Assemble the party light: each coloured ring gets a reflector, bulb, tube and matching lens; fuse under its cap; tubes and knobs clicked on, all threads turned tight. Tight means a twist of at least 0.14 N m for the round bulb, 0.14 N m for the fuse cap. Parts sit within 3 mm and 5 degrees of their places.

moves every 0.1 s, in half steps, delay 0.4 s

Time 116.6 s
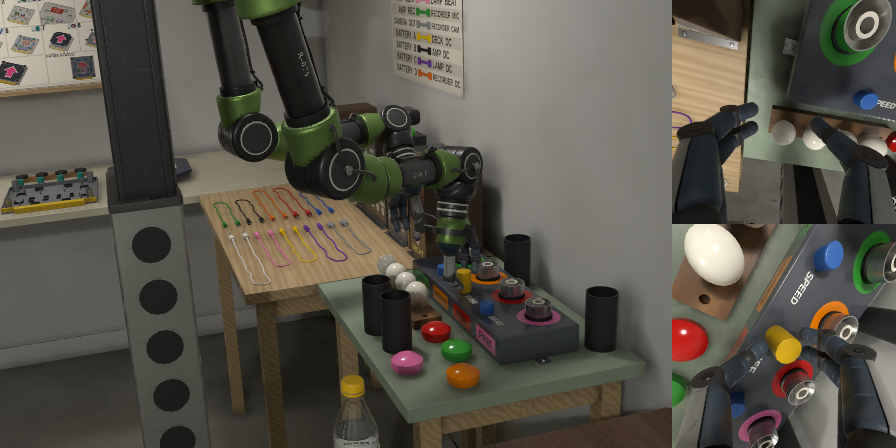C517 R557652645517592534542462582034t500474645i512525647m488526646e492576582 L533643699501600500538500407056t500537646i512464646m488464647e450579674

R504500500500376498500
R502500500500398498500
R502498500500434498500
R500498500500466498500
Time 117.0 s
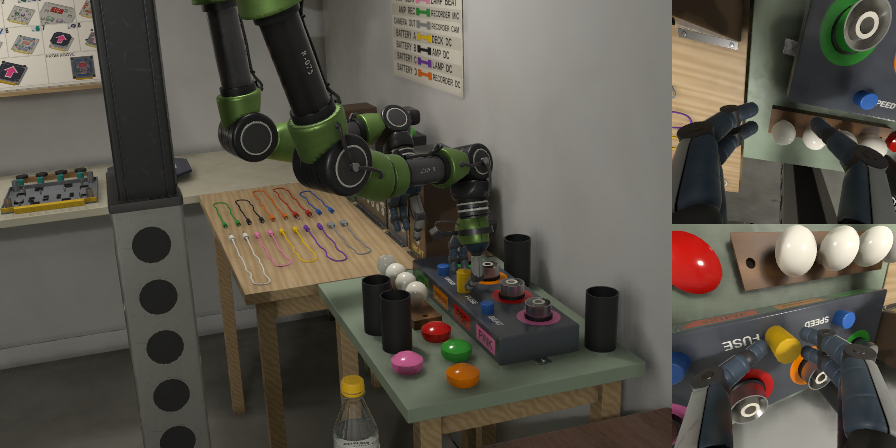C517 R557652645486593535468462587034t500474645i512525647m488526646e495575584 L533643699501600500538500407056t500537646i512464646m488464647e450579674

R498498498
hold
hold
hold
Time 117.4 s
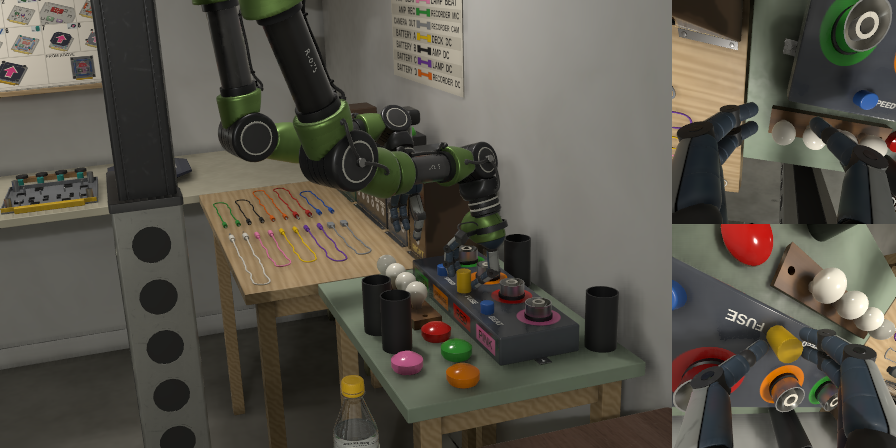C517 R558652645471593523427463557034t500474645i512525647m488526646e498574586 L533643699501600500538500407056t500537646i512464646m488464647e450579674

Rt500505500i500494499m500496500
hold
Ri500494500m500496500
Rt500505500i500495500m500496500
Rt500499500i500501500m500496500
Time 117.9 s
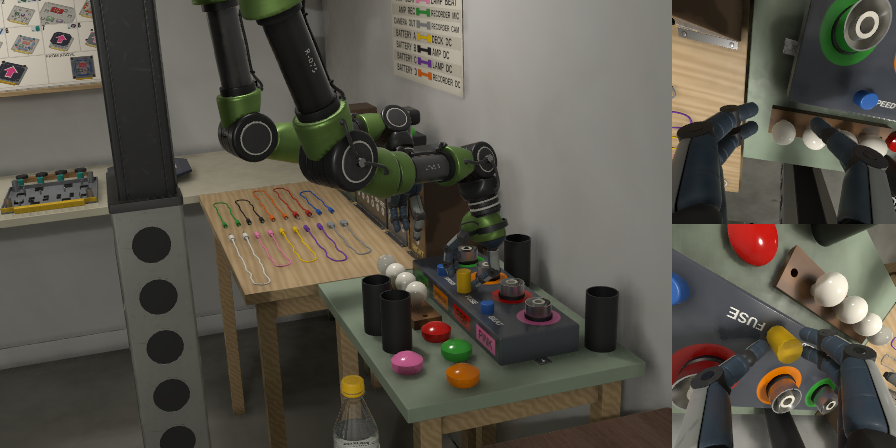C517 R558652645470593522425463555034t500474645i512525647m488526646e498574586 L533643699501600500538500407056t500537646i512464646m488464647e450579674

R498500498500504500500t500499500m500496500
R498500496500526500500t500503499i500497499m500499500
R496500496500558500500t500508498i500494499m500498499
R494498494500594500500i500493499m500497499
R492498495500620500500
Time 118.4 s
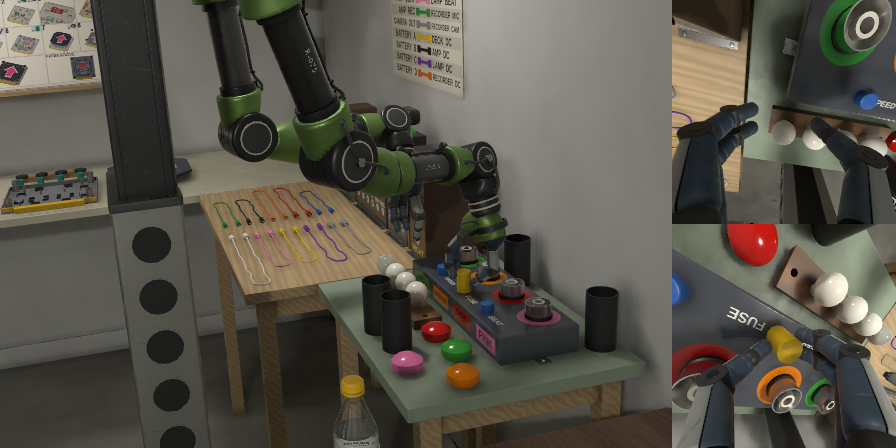C517 R558652645470593522425463555026t500478646i512521647m488521647e498574586 L533643699501600500538500407056t500537646i512464646m488464647e450579674

R490498495500634500500t500508498m500496499
R490500497500640500500t500509497i500494498m500495498
R490500499500642500500t500510497i500493498
R490498501500642500500
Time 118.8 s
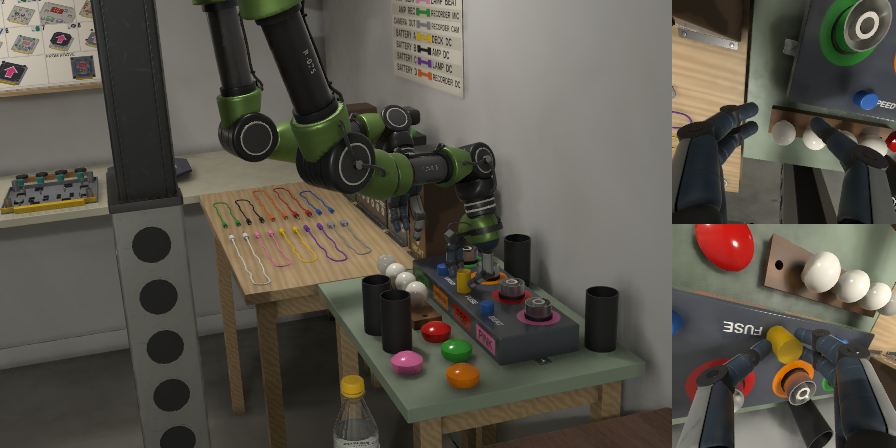C517 R557652645480593531450463578024t500479645i512519647m488520646e497575585 L533643699500600500538500407056t500537646i512464646m488464647e450579674

R490498503502642502500t500509497
R490498505502642502500
R492498507502644502500
R494498506500644500500
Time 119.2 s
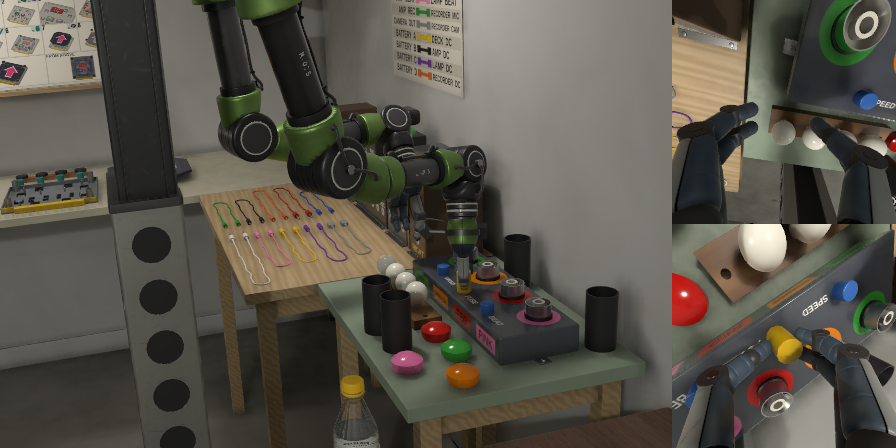C517 R556652645510593536522463590023t500479645i512519647m488520646e493576583 L533643698501600500538500407056t500537646i512464646m488464647e450579674

R497498508500644500500
R499498508500644500500
R501498508502642500500
R501498508502642500500
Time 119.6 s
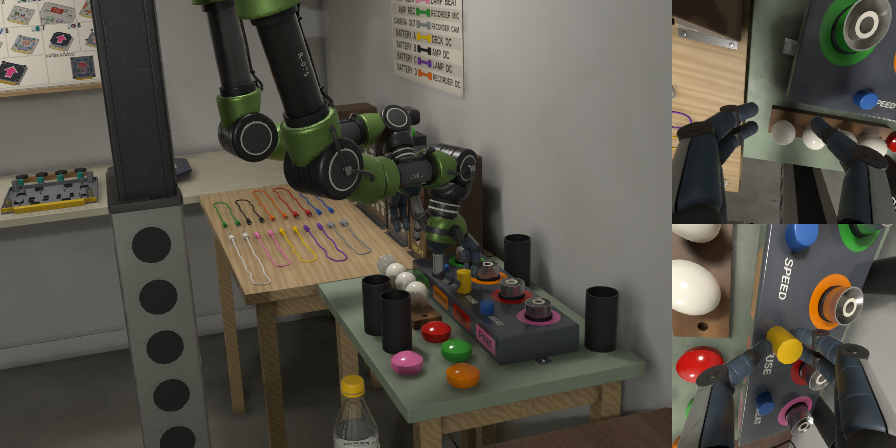C517 R556652645533593518581462544023t500479645i512519647m488520646e492576583 L533643698500600500538500407056t500537646i512464646m488464647e450579674

R502498506502644500500
R504498506502644500500
R506498504502644498500
R506498502502644498500
